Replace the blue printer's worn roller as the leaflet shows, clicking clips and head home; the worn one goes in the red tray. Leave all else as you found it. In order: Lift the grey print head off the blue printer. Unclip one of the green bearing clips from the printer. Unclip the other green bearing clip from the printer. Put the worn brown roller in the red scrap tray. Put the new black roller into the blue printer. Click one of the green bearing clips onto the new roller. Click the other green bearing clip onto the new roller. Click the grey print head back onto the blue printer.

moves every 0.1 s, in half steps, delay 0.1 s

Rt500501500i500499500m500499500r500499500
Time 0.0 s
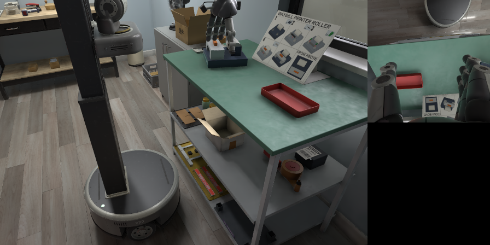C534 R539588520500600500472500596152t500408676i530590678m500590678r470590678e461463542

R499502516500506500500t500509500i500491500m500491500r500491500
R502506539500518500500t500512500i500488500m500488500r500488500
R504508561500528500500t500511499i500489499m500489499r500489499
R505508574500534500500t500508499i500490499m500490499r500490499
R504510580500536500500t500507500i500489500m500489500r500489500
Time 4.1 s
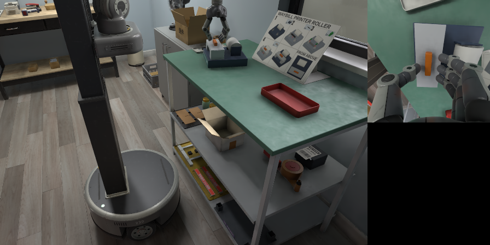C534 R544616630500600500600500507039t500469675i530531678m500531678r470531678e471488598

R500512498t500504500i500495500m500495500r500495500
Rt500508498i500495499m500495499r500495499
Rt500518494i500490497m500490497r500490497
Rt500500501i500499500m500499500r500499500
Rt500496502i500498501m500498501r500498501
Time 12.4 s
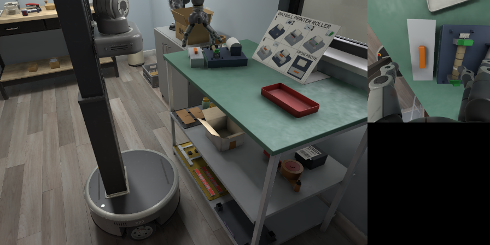C534 R520621629503600500600497501144t500415677i530623658m500582679r470624658e458480598

R514482490500534498500t500508499m500490499
R514482490500534500500t500507500m500489500
R516484490498534500500t500506500m500488500
R518484491498534500500t500507500m500488500
R518486491500534498500t500507500m500488500
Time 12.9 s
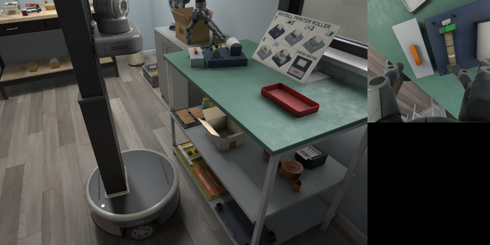C534 R524617626504600499595496469117t500426676i530623658m500566678r470624657e455480599

R518488489500534498500t500508500m500488500
R518490487498534500500t500508499m500488500
R518490487498534500500t500509500m500488500
R518494489498534498500t500509500m500488500
R520496487500534498500t500509500m500488500
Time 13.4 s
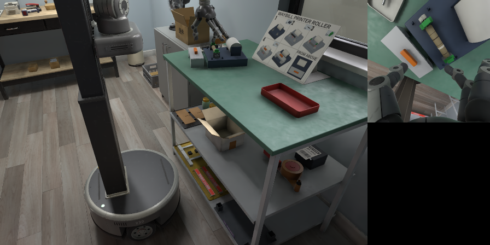C534 R529613623504600497579495439088t500437676i530623658m500548678r470624657e454481601

R523496485500534500500t500510500m500488500
R523500485498534500500t500510500m500489500
R522502487498534500500t500510500m500495500
R522500487500534500500t500511500m500495500
R523502485500534498500t500512500
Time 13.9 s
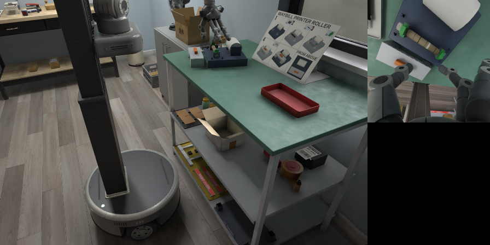C534 R535613620503600495555494416061t500449676i530623658m500534678r470624657e456485605

R523502483498534498500t500512500
R521504485498534500500t500512500
R522504487500534500500t500506498i500500499m500489497r500498502
R523504485500534500500t500503500i500502498m500500499r500500499
R521504485498530500500t500505499i500501499m500494499r500499500
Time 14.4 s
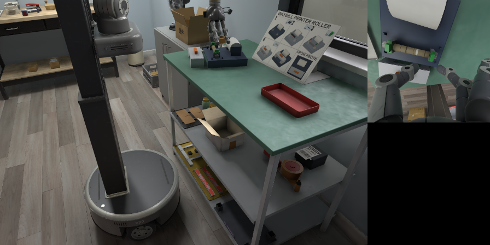C534 R542614616502600493524493403040t500464676i530622660m500527677r470624658e459490608

R518506491498524500500t500502501i500505496m500506502r500501499
R511512496500516500500t500502500m500504501r500505496
R505514495500508500500i500503497r500505496
R501510496
hold
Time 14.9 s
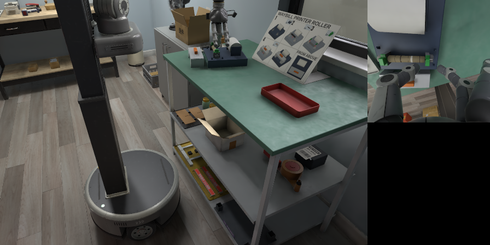C534 R545617613500600492507492401042t500466676i530625657m500531678r470625657e462494611

R500500500500500498500
hold
hold
R500514500t500504500m500496500
R500528500t500507500m500494500
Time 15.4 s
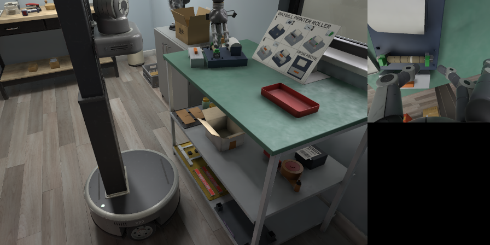C534 R545617613501600492507492401042t500466676i530625657m500532678r470623658e462494611

R500532500t500507498i500498502m500489497r500499500
R498528500t500502500i500501500m500498500r500501499
R498520500t500504501m500497501r500502498
R500514500500502500500t500503501m500499502
R500508500m500497501
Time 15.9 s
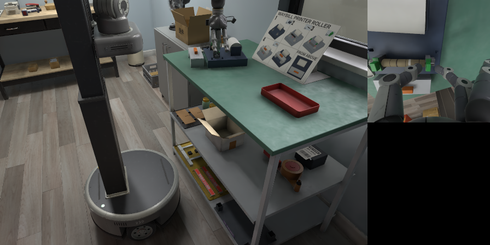C534 R545625613501600492507492401029t500473676i530625657m500525678r470621660e464498612

R500504498t500507498i500499501m500488496r500502498e499506506
Rt500517494i500496504m500475489r500499501
R500504498t500521492i500491507m500471487r500494505
Rt500498501i500501499m500508503r500505496
Rt500499501i500503497m500502502r500505496
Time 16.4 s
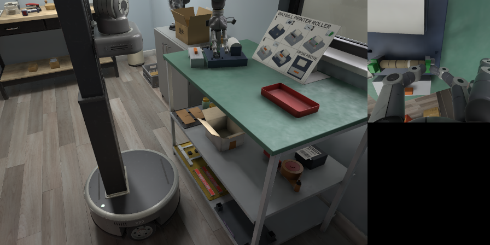C534 R545625613501600492506492400006t500482673i530619662m500512674r470618663e464499613

Rt500507498i500500499m500487496r500503498
Rt500518493i500493506m500471486r500495504
Rt500520491m500470484r500490508
Rt500520491i500492506m500471485
Rt500520491i500492506r500492506
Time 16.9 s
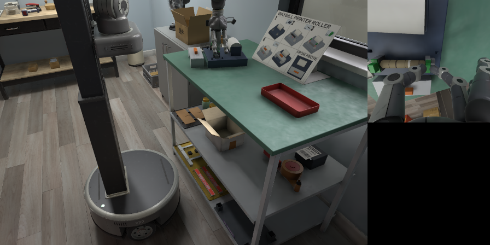C534 R545625613501600492506492401005t500483674i530617664m500512675r470617664e464499613

Ri500494505r500492505
Ri500492505r500492505
Ri500496503m500470484r500492505
R500496500i500499501r500492505
R500490500
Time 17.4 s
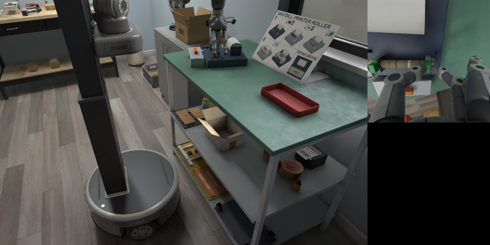C534 R545625613501600492506492401005t500483674i530604673m500512675r470605671e464499613

R498478500
R496464499
R476460510
R441468525
R413484537
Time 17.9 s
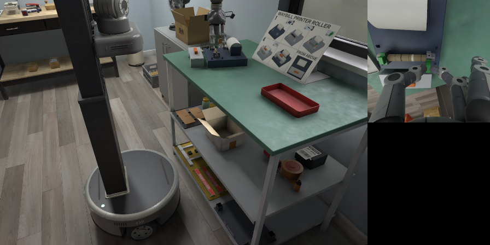C534 R541618615501600492506492400005t500483674i530608670m500512675r470600674e460495612

R404500542
R411508539
R424508535500498502500
R444510524
R472520510
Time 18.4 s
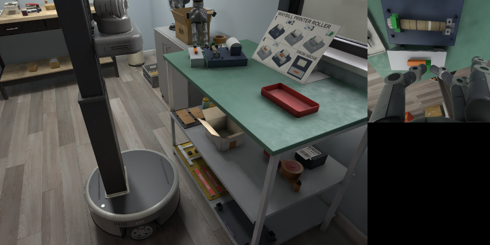C534 R517618626501600492507492401005t500483674i530608670m500512675r470600674e442488613

R493520503
hold
R500500500
hold
hold
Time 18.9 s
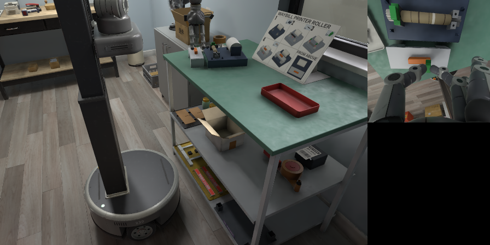C534 R515621626500600492507492401005t500483674i530608670m500512675r470600675e441489614

hold
R498506500505500493500
R496512497508500487500
R495516495508500489500
R499518496505500493500
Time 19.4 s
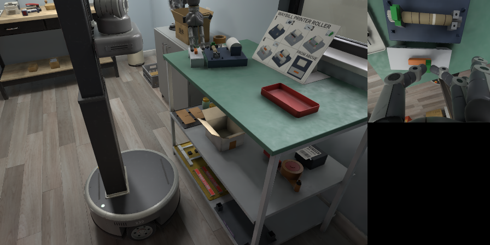C534 R515623626506600496507496400005t500483674i530608670m500512675r470600675e439488613

R500518498
R500514498
R500506500
hold
hold
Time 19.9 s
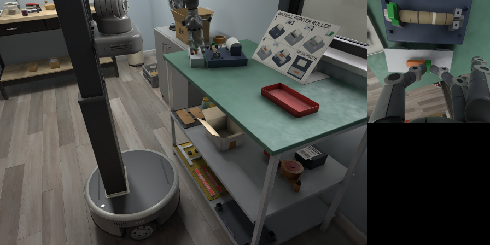C534 R515626626508600498506497400005t500483674i530608670m500512675r470600675e440488613

Rt500515494m500477489
Rt500505498m500492497
Rt500499500m500501500
Rt500498500m500502500
Rt500498500
hold
R500502500
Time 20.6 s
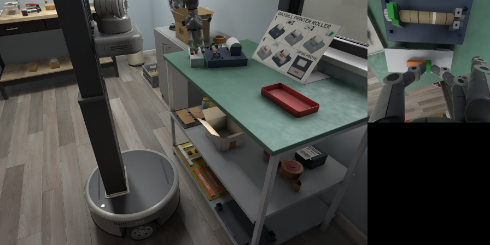C534 R515626626508600498506497400010t500481674i530608670m500515676r470600675e440488613

hold
hold
hold
R504474503
R513452510
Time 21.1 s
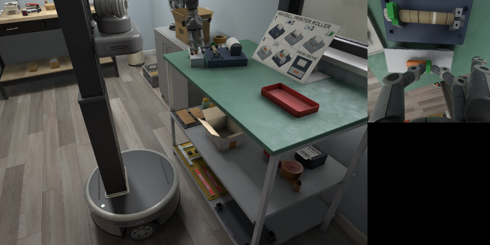C534 R515626626508600497506497400011t500481674i530608670m500515676r470600675e440488614

R540452529497500504500
R569466549495500505500
R585482562495502507500
R585494562495502507500
R576496555497500506500
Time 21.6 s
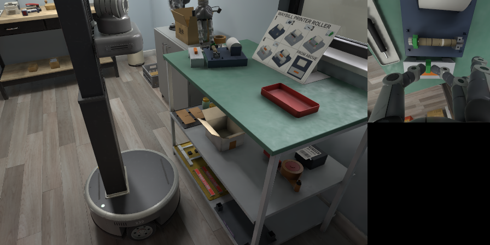C534 R531616638504600494506494400011t500481674i530608670m500515676r470600675e445493616

R564496546499498506500
R542504529
R520512513500500500500
hold
hold
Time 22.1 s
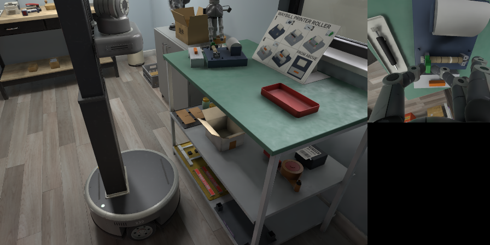C534 R543617646500600491506491401011t500481674i530608670m500515676r470600675e458506621

R500500500
hold
hold
hold
R500514500
R498528500
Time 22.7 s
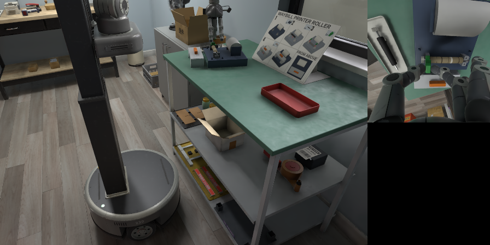C534 R543617646501600492506492401011t500481674i530608670m500515676r470600675e458506621

R498532500
R500528500
R500524498
R500518498
R500508500t500501500i500501499m500501500r500502499e497506504
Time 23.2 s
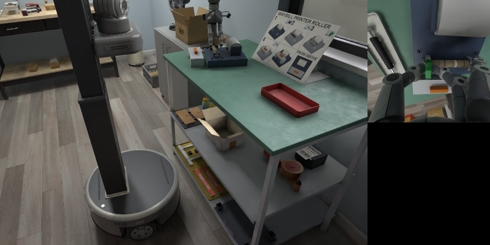C534 R542625646501600492506492401011t500480674i530608670m500515676r470600675e460510622

Re495504503
Rt500501500
hold
hold
Rt500501502i500516487m500499502r500523483
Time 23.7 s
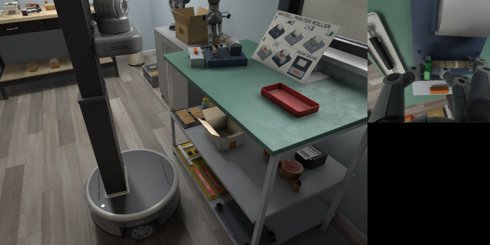C534 R542625646501600492506492401011t500481674i530609669m500516676r470602674e459510623

hold
hold
Rt500503501m500496500
Rt500504501m500500501
Rt500506498i500498502m500488496r500498501
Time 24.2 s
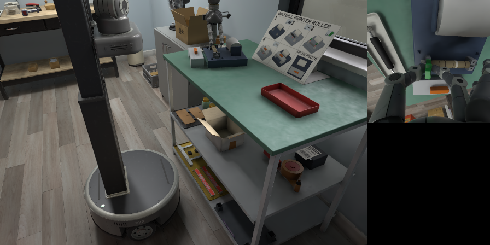C534 R542625647501600492506492400010t500483676i530624657m500516678r470624657e459510623

Rt500514493i500494505m500475488r500493506
Rt500522488i500493506m500463479r500493506
Ri500492506m500465480r500492506
Rt500522489i500492506m500465480r500492506
Ri500492506r500492506
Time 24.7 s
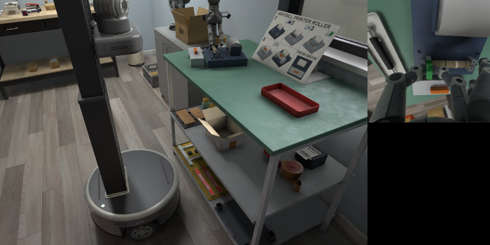C534 R542625646501600492506492401005t500485675i530617663m500514677r470616664e459510623

Ri500492505r500492505
Ri500492505r500492505
R500498498i500492505r500492505
R500492498i500492505r500492505
R500482500i500492505r500492504
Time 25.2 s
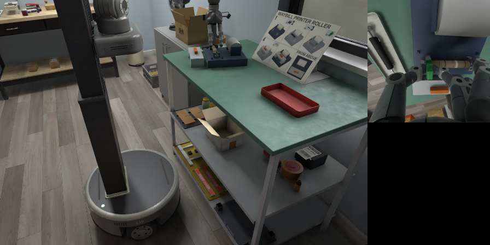C534 R542625646501600492506492401005t500485674i530605671m500514677r470604672e459510623

R500468500i500491504
R483460495
R448464486i500496502r500496501
R418476479
R407494475
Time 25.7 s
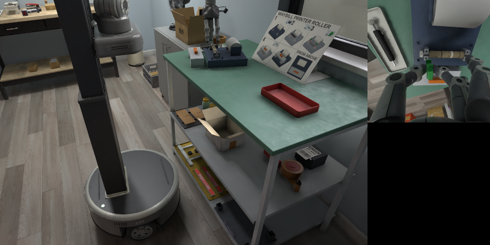C534 R537618645501600492506492400005t500485674i530595676m500514677r470597675e454503621

R411506474
R423506478
R442506485
R471516493
R494520499
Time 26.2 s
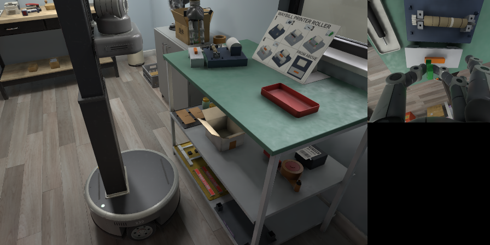C534 R514618639501600493506492400005t500485674i530595676m500514677r470594676e438492617

hold
R500502498
R498500498
hold
hold
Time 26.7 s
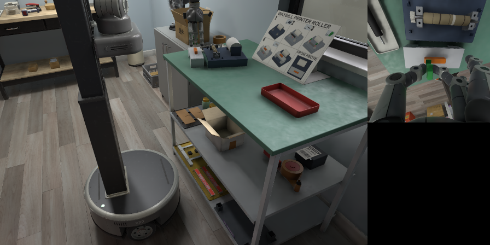C534 R514620639501600492506492401005t500485674i530595676m500514677r470594676e438493618

hold
hold
R502512500
R504524503
R504524503
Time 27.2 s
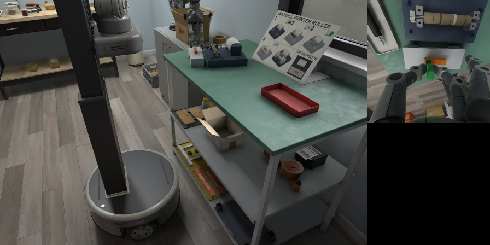C534 R514622639501600492506492401005t500485674i530595676m500514677r470594676e439494618

R504516501
R500508498
hold
R500500500
hold
